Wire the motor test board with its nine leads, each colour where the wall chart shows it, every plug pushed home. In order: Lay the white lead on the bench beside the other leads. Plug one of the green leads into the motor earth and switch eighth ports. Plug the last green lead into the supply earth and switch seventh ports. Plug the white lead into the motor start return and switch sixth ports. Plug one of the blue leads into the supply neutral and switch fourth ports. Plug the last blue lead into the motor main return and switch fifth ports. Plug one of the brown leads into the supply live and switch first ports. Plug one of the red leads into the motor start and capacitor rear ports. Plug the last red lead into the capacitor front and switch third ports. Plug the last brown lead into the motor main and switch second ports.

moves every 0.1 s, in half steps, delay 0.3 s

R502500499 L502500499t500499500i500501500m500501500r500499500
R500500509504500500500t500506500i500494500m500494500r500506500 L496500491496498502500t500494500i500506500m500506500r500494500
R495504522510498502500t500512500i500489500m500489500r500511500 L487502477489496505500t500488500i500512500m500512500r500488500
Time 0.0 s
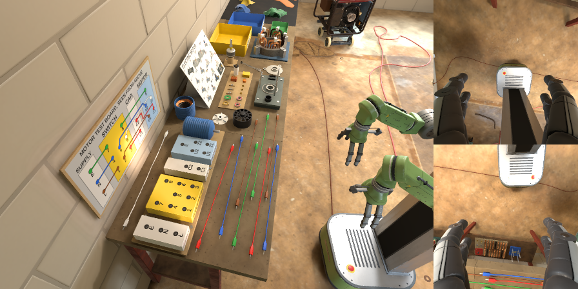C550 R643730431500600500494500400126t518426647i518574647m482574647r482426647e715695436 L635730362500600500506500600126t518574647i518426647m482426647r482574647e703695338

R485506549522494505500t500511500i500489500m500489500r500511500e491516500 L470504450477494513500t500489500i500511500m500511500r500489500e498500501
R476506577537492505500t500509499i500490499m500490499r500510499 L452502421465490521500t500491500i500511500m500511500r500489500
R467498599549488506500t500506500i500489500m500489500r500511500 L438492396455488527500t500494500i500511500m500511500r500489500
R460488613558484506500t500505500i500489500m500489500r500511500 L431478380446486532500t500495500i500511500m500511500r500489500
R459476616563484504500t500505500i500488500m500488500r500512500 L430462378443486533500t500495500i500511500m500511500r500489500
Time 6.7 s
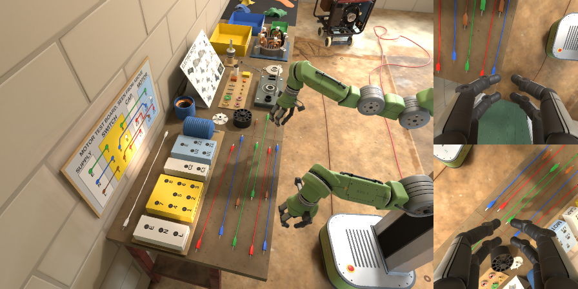C550 R569715463478596485420474446015t518484646i518516646m482515647r482485647e654676452 L561715342489599500599511499016t518516646i518484646m482484647r482516647e644670339

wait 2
B502501500
B506502499
B511503498
B516503497
B520504496
B524506495
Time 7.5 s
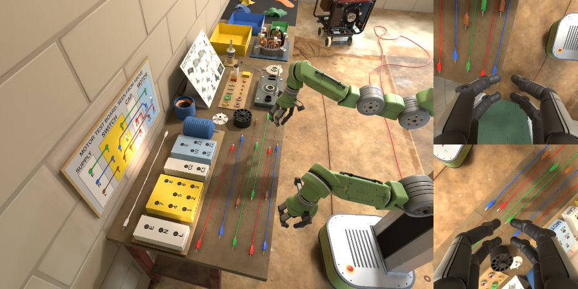C550 R567715463478596485420474446015t518484646i518516646m482515647r482485647e652676451 L559715342489599500599511498016t518516646i518484646m482484647r482516647e641670339

B527507495
B530508495
B534508494
B537509493
B540510492
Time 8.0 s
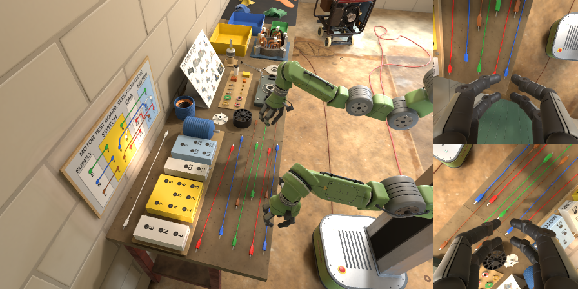C550 R554715463478596486419474447015t518484646i518516646m482515647r482485647e639676450 L544715343489599501599511497016t518516646i518484646m482484647r482516647e627670338

B543511492
B546511491
B548511491
B549512491
B551512491
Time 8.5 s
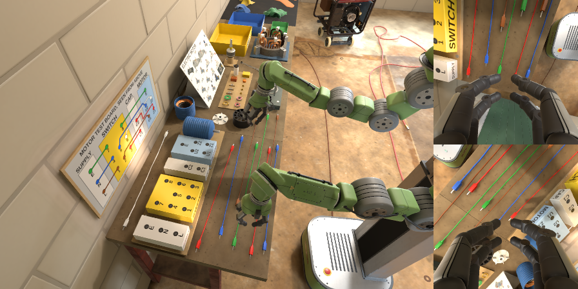C550 R534715464477596487418474450015t518484646i518516646m482515647r482485647e618676449 L520715344489599501599511494016t518516646i518484646m482484647r482516647e602670337

B552512490
B553513490
B554513490
B554513490
B553513490
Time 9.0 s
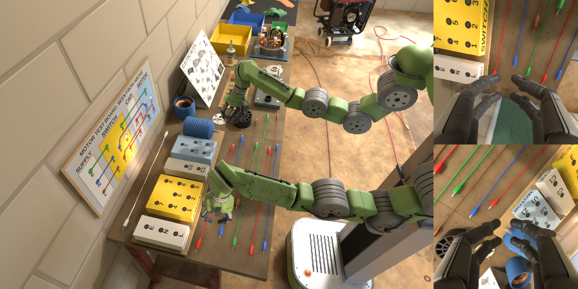C550 R505715467477596487416474453015t518484646i518516646m482515647r482485647e592676448 L487715347489599501599511490016t518516646i518484646m482484647r482516647e572670337

B552513490
B551512490
B550512490
B549512491
B547512491
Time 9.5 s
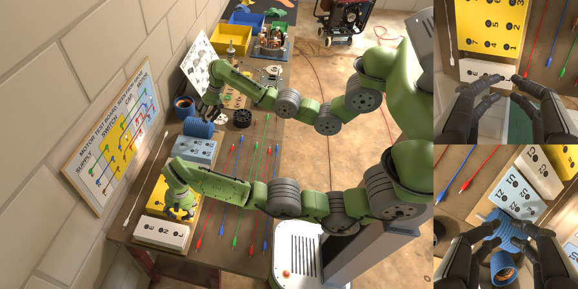C550 R482715470477597488414474456015t518484646i518516646m482515647r482485647e565676449 L459715351489599502598511486016t518516646i518484646m482484647r482516647e541670338

B545511492
B543510492
B540509493
B536509493
B532508494
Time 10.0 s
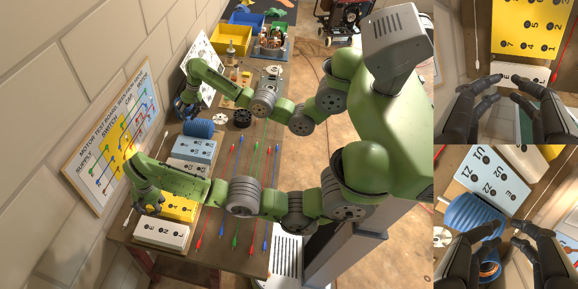C550 R458715474476597489413474459015t518484646i518516646m482515647r482485647e542676449 L432716356490599502598511483016t518516646i518484646m482484647r482516647e513670340

B529507494
B526506495
B522505496
B518505497
B514504497
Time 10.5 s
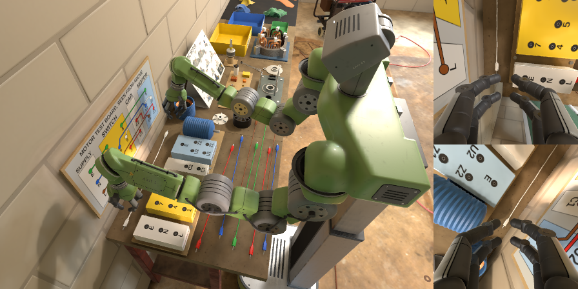C550 R443715477476597490412474461015t518484646i518516646m482515647r482485647e526676451 L414715360490599502598511481016t518516646i518484646m482484647r482516647e495670342

B509502498
B505501499
hold
hold
hold
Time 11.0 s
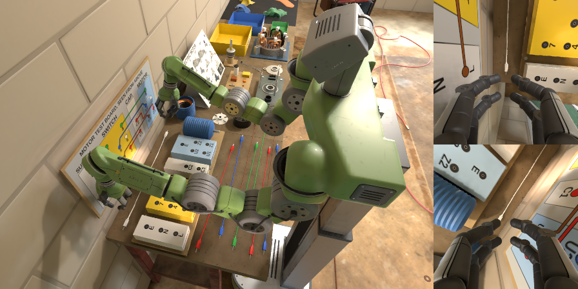C550 R437715478476597490411474462015t518484646i518516646m482515647r482485647e519676451 L407716361490599502597511480016t518516646i518484646m482484647r482516647e488670342

hold
hold
R500504496501504502500t500502500i500499500m500498500r500502500
R500510491500508504500t500505500i500496500m500495500r500505500
R500522487499514507500r500505500
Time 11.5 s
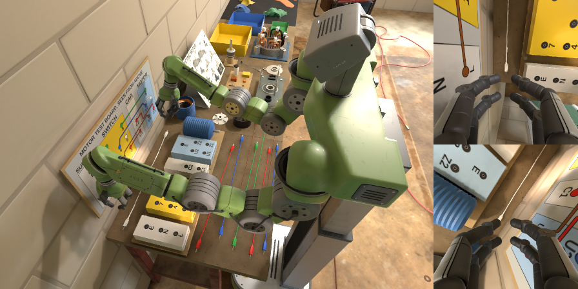C550 R437715478476597490411474462015t518484646i518516646m482515647r482485647e519676451 L407715361490599502597511480016t518516646i518484646m482484647r482516647e487670343

R499534483498520510500t500505500i500496500m500495500r500505500
R494544478499526512500t500505500i500496500m500495500r500505500
R490548478500530513500t500505500i500496500m500495500r500505500
R488552479500530513500t500505500i500496500m500495500r500505500
R487554482499530516500t500503500i500495500
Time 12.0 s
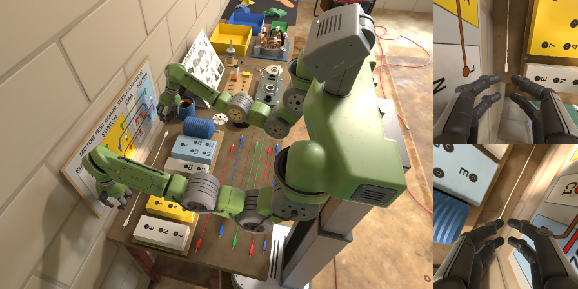C550 R436723475468594494409467476003t518491647i518511646m482509647r482491647e524684447 L407715361490599502597511480016t518516646i518484646m482484647r482516647e487670343

R484554485499530516500i500495500
R483552488500532513500t500511494i500484492m500483491r500518491
R482552491500530513500t500506497i500492496m500491496r500510496
R481552493499528516500t500504498i500496497m500494497r500507497
R483552497500524513500i500496498r500506497
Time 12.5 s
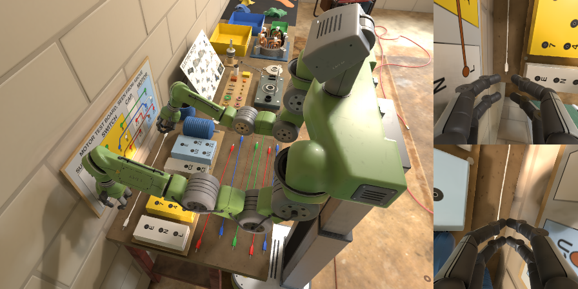C550 R431738471456590504411456503000t518495647i518507647m482506647r482494647e530696441 L407715361490599502597511480016t518516646i518484646m482484647r482516647e487670343

R486552498500518509500
R488548499500510504500
R491540500r500506497
R497526499t500503498m500494497
R502516499500500500500
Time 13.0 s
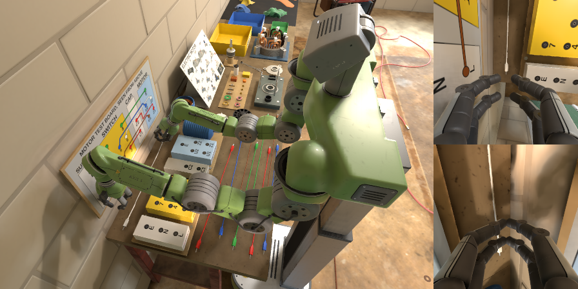C550 R425752470449585513417448521000t518496646i518508646m482506647r482494647e531702438 L407715361490599502597511480016t518516646i518484646m482484647r482516647e487670343

R504506498497500495500i500496498r500505497
R506500499496500486500t500510495i500485493m500484492r500516492
R508498498494500474500t500526484i500464475m500463474r500537474
R507498497494500468500t500537470i500451453m500450451r500550451
R505498497494500472500t500538467i500450449m500449447r500551447
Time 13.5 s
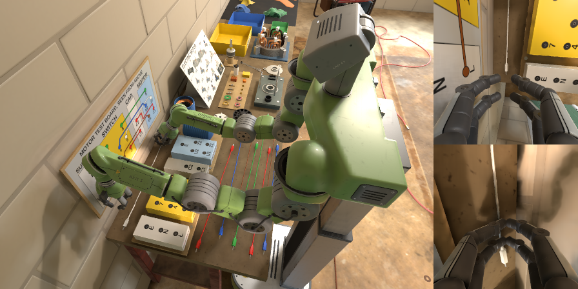C550 R425757470453588512415452521000t518496646i518507646m482506646r482494646e528701439 L407715361490599502597511480016t518516646i518484646m482484647r482516647e487670343

R508496498495500480500
R508488498497500488500i500449450m500449448
R506476499t500536470i500450451m500450449r500550449
R506462499t500527481i500458467m500459466r500541466
R507456501t500505495i500484490m500485490r500514490
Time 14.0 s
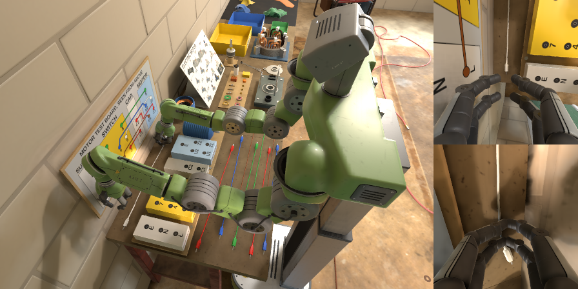C550 R427756470473596507407473523000t518499644i518507646m482505646r482496645e518692442 L407716361490599502597511480016t518516646i518484646m482484647r482516647e487670343

R507460501498500496500t500487501i500507500m500509500r500490500
R509470500499500494500t500486502i500511502m500513501r500487501
R507482501499500494500t500489502i500511502
R503490501497500495500m500507501
Rt500499500
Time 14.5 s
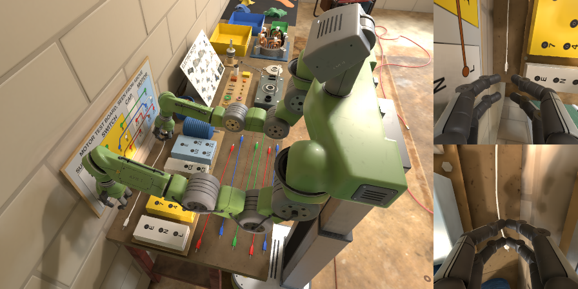C550 R429747470476597506406475523007t518488645i518511645m482511645r482489645e518688442 L407715361490599502597511480016t518516646i518484646m482484647r482516647e487670343

hold
R504498498i500499500m500499500r500501500
Ri500499500r500501500
Rt500501500
R502500499 L504504503
R503504501500498500500 L503510507
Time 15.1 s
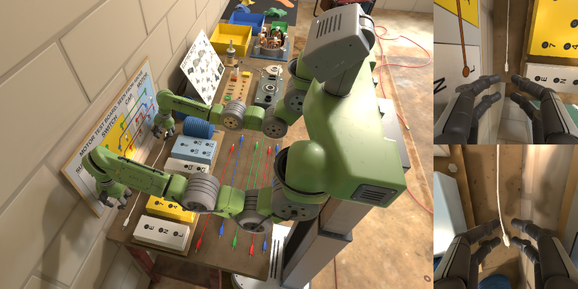C550 R429746470478597505405478524018t518483646i518517646m482517646r482483647e517687443 L407715361490599502597511480016t518516646i518484646m482484647r482516647e487670343

R504506503 L504522514
R504510503500496500500 L503534521
R504512503500494500500 L505544524
R504514503501494497500 L503550525
R504514503501494497500 L501552522
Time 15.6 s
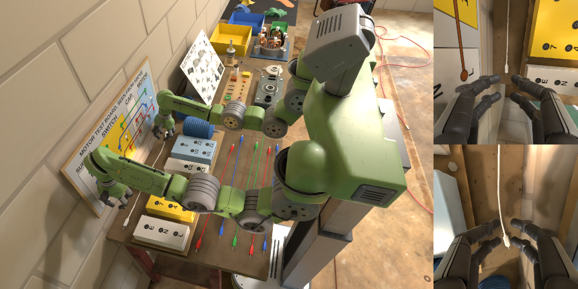C550 R429747471478597505405478523016t518484646i518516646m482516646r482484647e517687443 L407719363490599502597511480016t518516646i518484646m482484647r482516647e488672344

R503516501500492500500 L500552520
R501516502500492500500 L501554517
R501514502500494500500 L500556513
R501514502500494500500 L498556510
R500514500500494500500 L499556507
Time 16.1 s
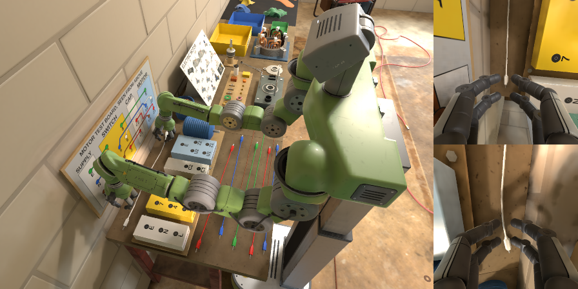C550 R429752471479598504404479516016t518484646i518516646m482516646r482484647e516688444 L407733370490599502597510480016t518516646i518484646m482484647r482516647e488679347

R500516500500496500500 L498556505
R500514500500496500500 L497554504
R502514499 L497550504500502500500
R502510499 L498542501
R502508499 L500530500
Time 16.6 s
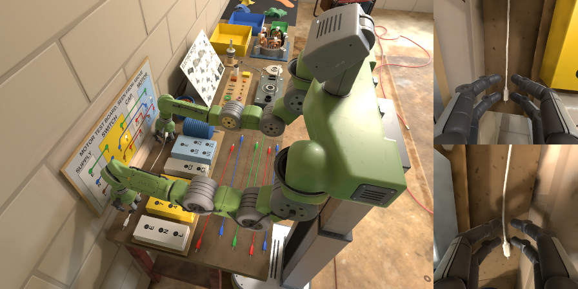C550 R428756472480598503403479511016t518484646i518516646m482516646r482484647e514689445 L406750372490599502597510480016t518516646i518484646m482484647r482516647e486684348

R502510499t500499501 L502518499
Ri500499500m500499500r500501500
Rt500503499i500493498m500493498r500507498
Rt500507497i500487495m500488495r500512495 L500504500
Rt500512495i500481492m500482492r500518492 Lt500499501i500503500m500503500r500498500
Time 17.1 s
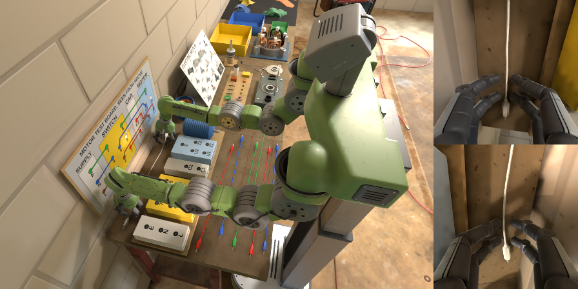C550 R428757472479598502403479510015t518485646i518516646m482516646r482484646e514689445 L405758373490599502597510479016t518516646i518484646m482484647r482515646e485685348

Rt500522489i500469481m500469481r500531481 Lt500496501i500505500m500505500r500496500
Rt500531479i500460465m500457464r500542464 Lm500505500r500496500
Rt500532476i500458461m500456460r500544460 Lt500495500i500505500m500505500r500495500
Rt500532476m500456460 Lt500495500i500505500m500506500r500495500
Ri500457461r500545460 Lt500495500i500505500m500506500r500495500
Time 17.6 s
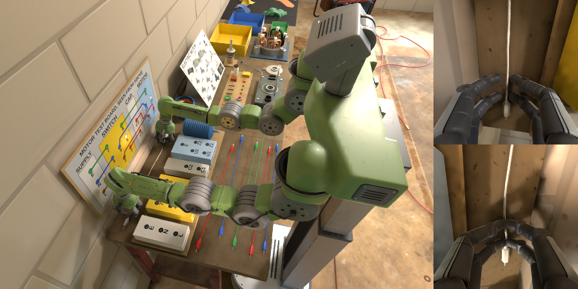C550 R428759472480598502403479510000t518494642i518504642m482505642r482495642e514689445 L405758373490599502597510479009t518513647i518488647m482488647r482512646e484685348

Rr500545459 Lt500496500i500505500m500506500r500495500
Rr500545458 Lt500495500i500505500m500507499r500495500
Ri500457460m500456459 Lt500495500i500506500m500507499r500494500
Lt500494499i500506499m500504498r500493499
Rt500532475 Lt500491495i500514493m500516492r500485493
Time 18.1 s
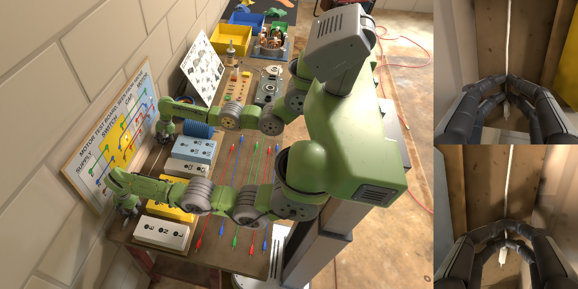C550 R428759472480598502403479511000t518495642i518504642m482505642r482494643e514689445 L405758373490599502597510479000t518507647i518493647m482493648r482509647e484685348

Lt500474484i500537474m500539473r500463475
Lt500462470i500551451m500553450r500449453
Lt500459464i500554442m500553442r500448445
Lt500460465r500448447
Lm500553443
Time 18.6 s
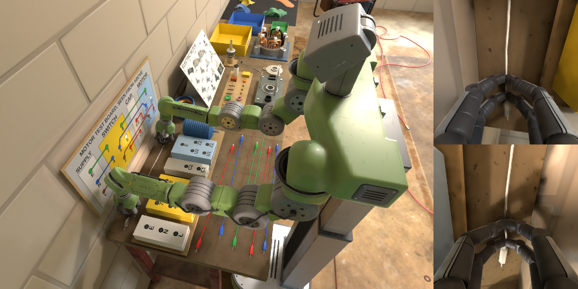C550 R428759472480598502403479511000t518495642i518504642m482504642r482494643e514689445 L405758373490599502597510479000t518504647i518494648m482496647r482506646e484685349

Lt500462467i500554443
hold
hold
R504490498 L505494497
R505480497 L505484497
R506460499 L507464497
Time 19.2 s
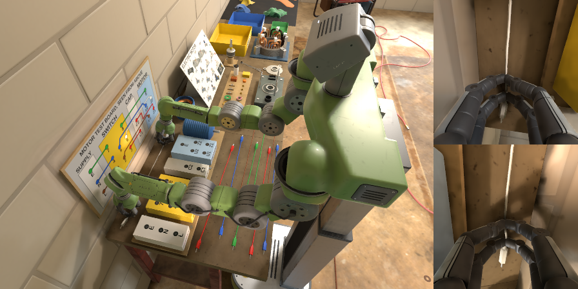C550 R428759472480598502403479511000t518495642i518504642m482504642r482494643e514689445 L405758373490599502597511479000t518502645i518494647m482496647r482506646e485685348

R510444498 L510444498
R514430496 L512428497
R515422495 L512420497e500482500
R514418496e498482501 L512420497e500476500
R514420496 L510420498
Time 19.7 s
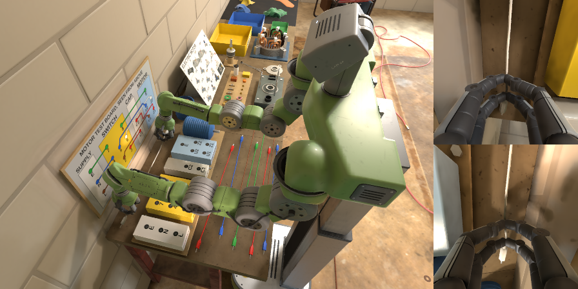C550 R430747471479598503403479510000t518495642i518504642m482504642r482494643e516687444 L406747373490599502597511479000t518502645i518494648m482496647r482506646e487683348

R514422496 L512422497
R515422495 L512422497
R517428494 L514428496
R517438494 L516438497
R517458494 L516460497
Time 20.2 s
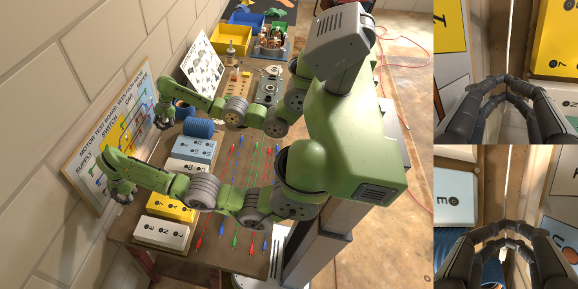C550 R433726471479598503403479511000t518495642i518504642m482504642r482494643e518680444 L409726372490599503597511479000t518502645i518494648m482496647r482506646e489675347

R515480493 L514480498
R509494496 L511494499
hold
L502498499
hold
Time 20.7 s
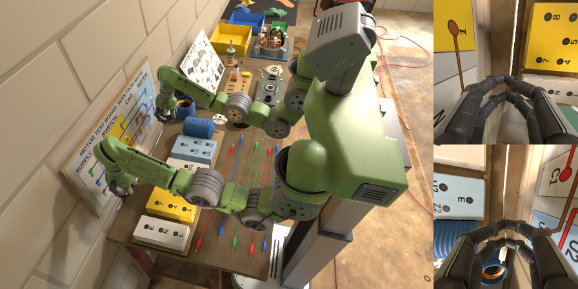C550 R437716469479598503403479511000t518495642i518504642m482504642r482494643e520677443 L412716371490599502597510479000t518502645i518494648m482496647r482506646e491671347

hold
hold
hold
hold
hold
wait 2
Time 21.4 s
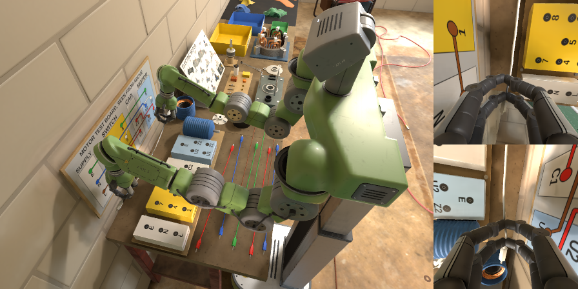C550 R437716469480598502403479511000t518495642i518504642m482504642r482494643e520676443 L412716372490599502597510479000t518502645i518494648m482496647r482506646e490670347

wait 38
B494500500
B482499501
B468498501
B456498501
B446498502
B441497502
B441497502
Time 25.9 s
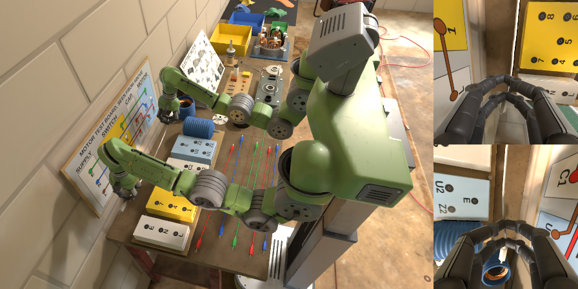C550 R444717467480598502403480510000t518495642i518504642m482504642r482494643e533677440 L420717370491600502597509479000t518502645i518494648m482496647r482506646e503671344

B445497502
B452497502
B463498501
R496502500 B476499501
B489500501
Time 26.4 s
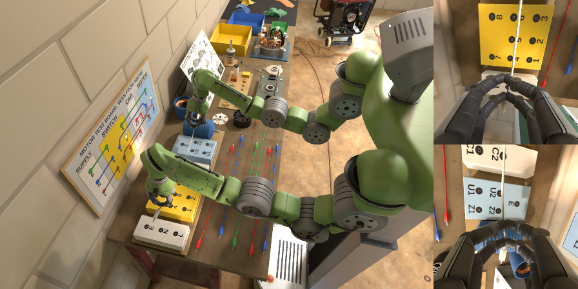C550 R477716460479598502403479510000t518495642i518504642m482504642r482494643e561676434 L453716362490599502597511480000t518502645i518494648m482496647r482506646e533670338

hold
hold
hold
hold
hold
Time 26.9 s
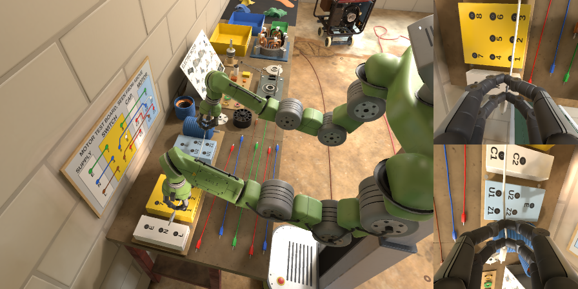C550 R484716457479598502403479509000t518495642i518504642m482504642r482494643e567676432 L461716359490599502597510480000t518502645i518494648m482496647r482506646e539670336

hold
hold
hold
hold
hold
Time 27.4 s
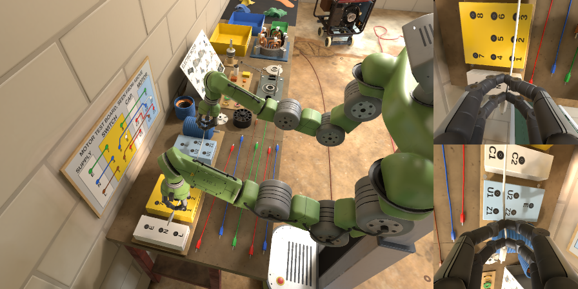C550 R485716457479598502403479509000t518495642i518504642m482504642r482494643e568677432 L461716359490599502597510480000t518502645i518494648m482496647r482506646e540670336

R512498497 L511498495
R524496491499500498500 L524496491
R539498484500500496500 L539498484499498498500
R552500478500500496500 L551500476
R561502474499500494500 L562504471500498496500
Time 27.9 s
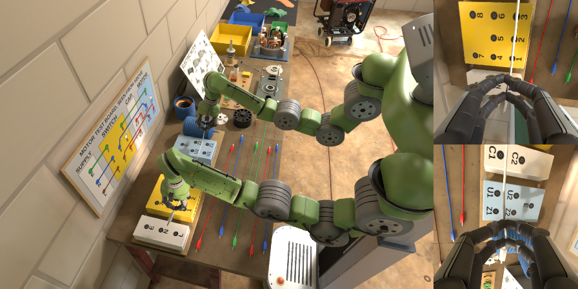C550 R486716457480598502402480509000t518495642i518504642m482504642r482494643e569677432 L462716359490599502597510480000t518502645i518494648m482496647r482506646e541671335

R568502471498502492500 L569504468500498496500
R572506469498502492500 L573506466500498496500e554524479
R573510468498500492500 L573510468497498495500
R571514472500500491500 L570514470497498495500
R567518473499500489500e524504491 L568518471499498494500e543546484
